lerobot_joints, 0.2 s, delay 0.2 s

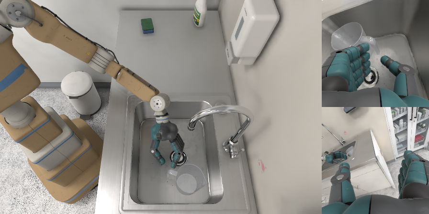R joints 12 34 85 -89 52 -127, 636 -269 1011, 66 67 -34, 54 -74 -41, 156, tips 0 -96 181, 43 93 184, 14 93 184, -14 93 184, -43 93 184. L joints 18 30 63 74 -50 9, 649 357 846, 64 -44 -63, -70 -67 -24, 32, tips 0 30 180, 43 -28 183, 14 -28 183, -14 -28 183, -43 -28 183. Torso joints 622. Camera 819 129 1845, -34 35 -88, 71 70 1
{"right_j1.pos": 12.4, "right_j2.pos": 34.0, "right_j3.pos": 85.4, "right_j4.pos": -89.0, "right_j5.pos": 51.7, "right_j6.pos": -126.8, "right_grip.pos": 100, "right_thumb_x.pos": 0.0, "right_thumb_y.pos": -95.8, "right_thumb_z.pos": 180.6, "right_index_x.pos": 42.7, "right_index_y.pos": 92.9, "right_index_z.pos": 183.7, "right_middle_x.pos": 14.2, "right_middle_y.pos": 92.9, "right_middle_z.pos": 183.7, "right_ring_x.pos": -14.2, "right_ring_y.pos": 92.9, "right_ring_z.pos": 183.7, "right_little_x.pos": -42.7, "right_little_y.pos": 92.9, "right_little_z.pos": 183.7, "left_j1.pos": 17.6, "left_j2.pos": 30.1, "left_j3.pos": 62.6, "left_j4.pos": 73.7, "left_j5.pos": -50.0, "left_j6.pos": 9.3, "left_grip.pos": 20, "left_thumb_x.pos": 0.0, "left_thumb_y.pos": 29.8, "left_thumb_z.pos": 180.3, "left_index_x.pos": 42.7, "left_index_y.pos": -27.5, "left_index_z.pos": 183.4, "left_middle_x.pos": 14.2, "left_middle_y.pos": -27.5, "left_middle_z.pos": 183.4, "left_ring_x.pos": -14.2, "left_ring_y.pos": -27.5, "left_ring_z.pos": 183.4, "left_little_x.pos": -42.7, "left_little_y.pos": -27.5, "left_little_z.pos": 183.4, "t1.pos": 622.1}

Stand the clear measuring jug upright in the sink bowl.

{"right_j1.pos": 12.5, "right_j2.pos": 34.0, "right_j3.pos": 85.4, "right_j4.pos": -89.1, "right_j5.pos": 51.6, "right_j6.pos": -126.7, "right_grip.pos": 100, "right_thumb_x.pos": 0.0, "right_thumb_y.pos": -95.8, "right_thumb_z.pos": 180.6, "right_index_x.pos": 42.7, "right_index_y.pos": 92.8, "right_index_z.pos": 183.7, "right_middle_x.pos": 14.2, "right_middle_y.pos": 92.8, "right_middle_z.pos": 183.7, "right_ring_x.pos": -14.2, "right_ring_y.pos": 92.8, "right_ring_z.pos": 183.7, "right_little_x.pos": -42.7, "right_little_y.pos": 92.8, "right_little_z.pos": 183.7, "left_j1.pos": 14.1, "left_j2.pos": 37.2, "left_j3.pos": 79.4, "left_j4.pos": 71.7, "left_j5.pos": -55.5, "left_j6.pos": 24.7, "left_grip.pos": 35, "left_thumb_x.pos": 0.0, "left_thumb_y.pos": 43.6, "left_thumb_z.pos": 180.3, "left_index_x.pos": 42.7, "left_index_y.pos": -40.4, "left_index_z.pos": 183.4, "left_middle_x.pos": 14.2, "left_middle_y.pos": -40.4, "left_middle_z.pos": 183.4, "left_ring_x.pos": -14.2, "left_ring_y.pos": -40.4, "left_ring_z.pos": 183.4, "left_little_x.pos": -42.7, "left_little_y.pos": -40.4, "left_little_z.pos": 183.4, "t1.pos": 622.1}
